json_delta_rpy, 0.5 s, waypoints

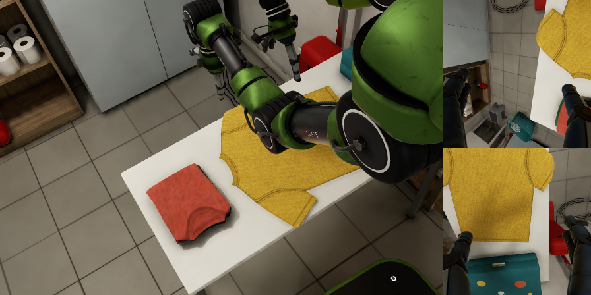R 650 30 265, 0 0 -100, 100 0 0, 126, tips 0 -75 146, 12 74 147, -12 74 147. L 728 224 266, 48 0 -88, -88 0 -48, 126, tips 0 75 145, 12 -74 147, -12 -74 147. Base. Camera -115 524 1136, 55 -19 -81, -47 -87 -12

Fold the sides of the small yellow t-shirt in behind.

{"right": {"position": {"x": 0.1, "y": -2.6, "z": 0.0}, "rotation": {"roll": 0.2, "pitch": -0.1, "yaw": 0.0}}, "left": {"position": {"x": 0.1, "y": -2.5, "z": 0.6}, "rotation": {"roll": 0.2, "pitch": 0.0, "yaw": 0.0}}, "base": {"forward": -4.5, "left": 40.6, "turn_left": 2.3}}
